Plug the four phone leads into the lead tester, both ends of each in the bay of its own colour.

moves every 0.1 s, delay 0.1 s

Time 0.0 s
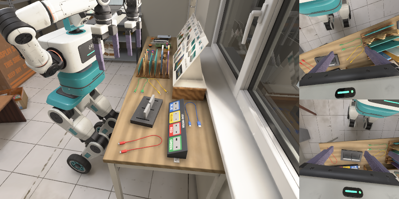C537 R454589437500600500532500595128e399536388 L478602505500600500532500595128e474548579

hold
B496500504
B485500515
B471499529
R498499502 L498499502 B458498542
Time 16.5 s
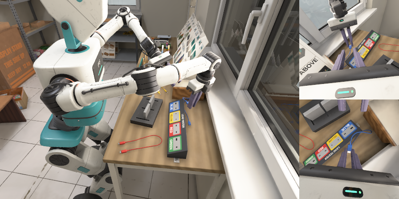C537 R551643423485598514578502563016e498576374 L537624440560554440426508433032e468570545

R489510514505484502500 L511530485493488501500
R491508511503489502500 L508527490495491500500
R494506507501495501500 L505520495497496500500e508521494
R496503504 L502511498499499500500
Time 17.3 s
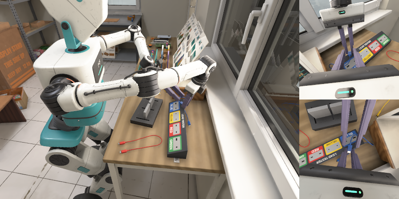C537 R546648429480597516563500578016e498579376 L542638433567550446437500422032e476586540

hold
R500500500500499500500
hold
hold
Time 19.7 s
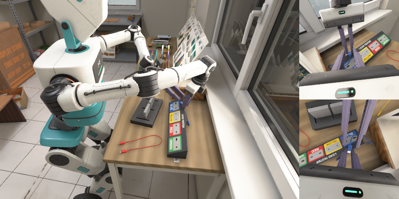C537 R546648429479597516562500578016e498579376 L542638433567550446437500422032e476586540

hold
L499504500
L499508500500500501500
L501514499501499502500
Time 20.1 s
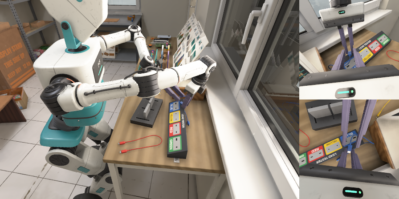C537 R546648429479597516562500578016e498579376 L541639433567550446437500422032e476587540

L504517498501499503500
L504514497501500503500
L504509498
L502504498
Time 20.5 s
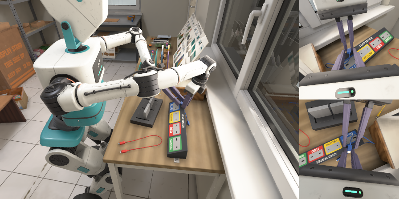C537 R546648429479597516562500578016e498579376 L543646432566554447438499422032e478590538

hold
hold
L500500500500500500467
hold
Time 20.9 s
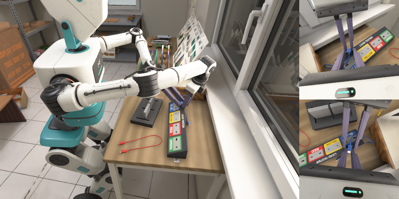C537 R546648429479597516562500578016e498579376 L543646432566554447438499422032e478590537

hold
hold
hold
hold
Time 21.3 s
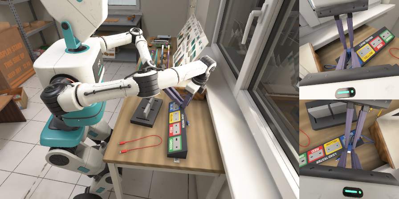C537 R546648429479597516563500578016e498579376 L543646432566554447438499422016e478590537

R500500500500500500517
hold
hold
hold
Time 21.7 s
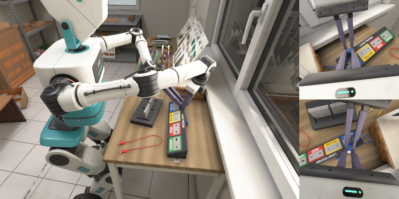C537 R546648429479597516562500578033e498579376 L543646432566554447438499422015e478590537

hold
R503499497500502499500
R507498493499504499500
R509497489498509499500
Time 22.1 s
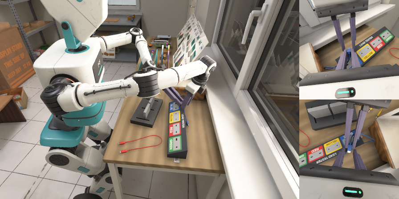C537 R547647429481597516564500577033e498579376 L543646432566554447438499422015e478590537

R509496487496513499500
R508494485496515498500
R506494484496516498500
R504494484496516498500e497485486
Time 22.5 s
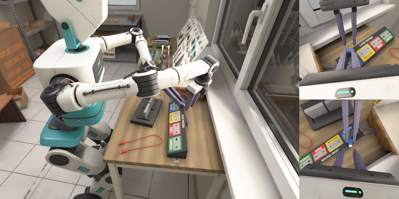C537 R551645423486598515578502562033e498576371 L543646432566554447438499422015e478590537

R502495484495516498490e496485487
R501496484495516498500
R500498485496516498500
R499501486496516498500 L500499500
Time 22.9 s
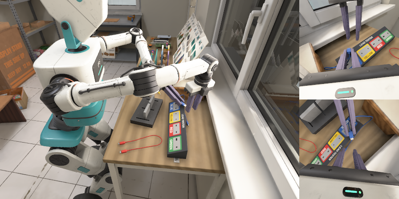C537 R552643415493599510593503538029e496570365 L543646432565554447438499422015e478590537

R499504487496516498500
R498508489495515498500
R498511491495515498500
R498515493496515498500
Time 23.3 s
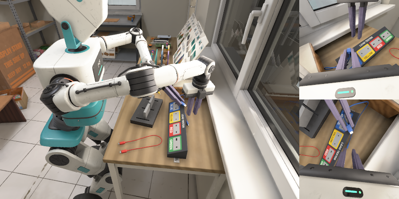C537 R551646410497600505599502517023e495568361 L543646432566554447438499422015e478590537

R498518494497514498500
R499518497497510499500
R500515499
R500508500500501500500
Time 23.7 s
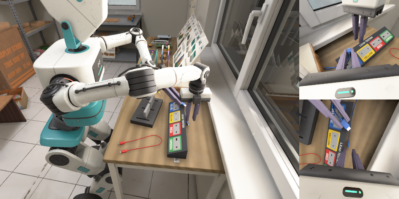C537 R551653408500600500600500499023e495569361 L543646432566554447438499422015e478590537

R500502500
hold
hold
R500504500500499501500
R500508500500498503500
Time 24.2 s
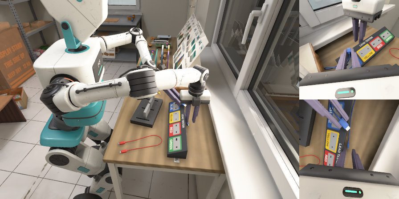C537 R551655408500600500600500499023e495570361 L543646432566554447438499422015e478590537

R500514501499496507500
R499517501499495509500
R499515500500496507500
R499510500500498504500
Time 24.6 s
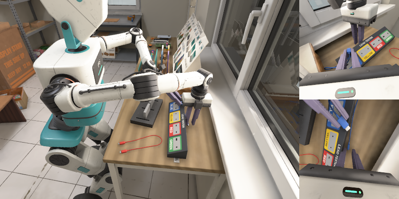C537 R551661408489599499599511505023e498578367 L543646432566554447438499422015e478590537

R500505500500499502500
hold
R500500500
R499500500500500500477
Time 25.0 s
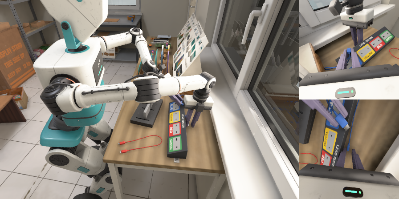C537 R550663408486599499599514506023e498580369 L543646432566554447438499422015e478590537

hold
hold
hold
hold
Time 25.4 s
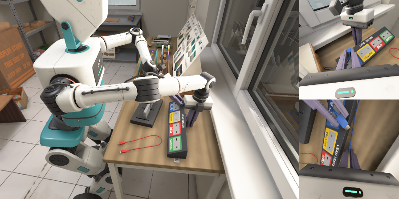C537 R550663408486599499599514506007e498580368 L543646432566554447438499422015e478590537

hold
R501499500 L500499500
R501493500 L500493500
R499485500 L500485500500499501500e500482498
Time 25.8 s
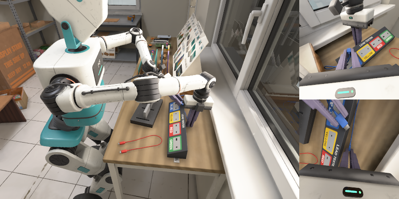C537 R551662408486599499599514506007e498579369 L543645432566554447438499422015e478589537

R497473499503500498500e495480487 L499472501502496505500e501465495
R496464497507501497500e491473475 L497462502504494509500e500454489
R494462495510501496500 L494460504506492512500e496448486
R492465495511500496500 L493463506506491513500e494453484
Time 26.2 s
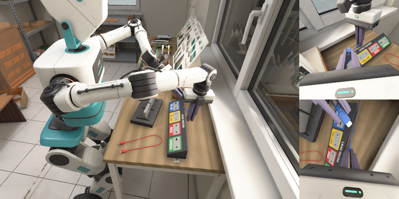C537 R548646407492599511600507506007e495569358 L542628434562566457446495416015e477571533

R489470493510500496500 L491468506506491514500e494463485
R487474492510501496500 L490474507506491514500e496472485
R485479491511501496500 L489483508506491514500e498479486
R484483489511500496500 L489490508505491514500e499484486
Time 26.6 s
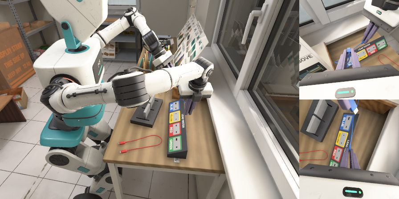C537 R542635403500596526600499506007e486563340 L537617437551581471460493409015e475557527

R483485489511500496500 L489498508505491514500
R482487489510501496500 L490505508506491514500
R482488488510501496500 L492514508506491513500
R482488488511500496500 L493522507506491513500
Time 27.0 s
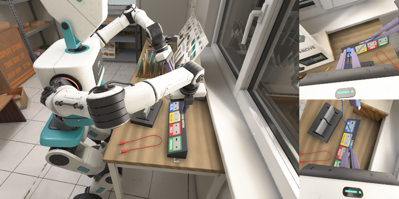C537 R534629398507591542599491504007e475564322 L533621441536592485475494403015e477555520

R482488489511500496500 L495532506506491513500
R483487490510500496500 L497539505506491513500
R485486491509500497500 L500543504505492511500
R487487492507500498500 L503542502503494509500
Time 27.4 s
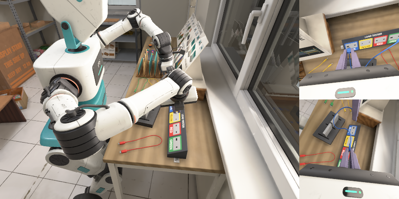C537 R527623393512583555599484502007e462570309 L532639442519598496488498401015e483561512

R491490494504500499500 L503533501502497505500
R495493497 L502520500501499501500
L501509500
hold
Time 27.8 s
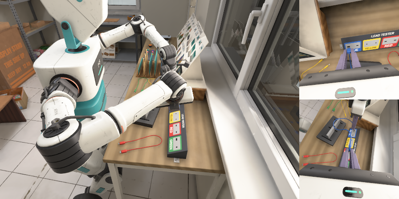C537 R525620392513582556599483501007e459572307 L533646443517599498490499401015e486566509

L500500500
hold
L500500500500500501500
L501500500500500504500
L502501500501500507500
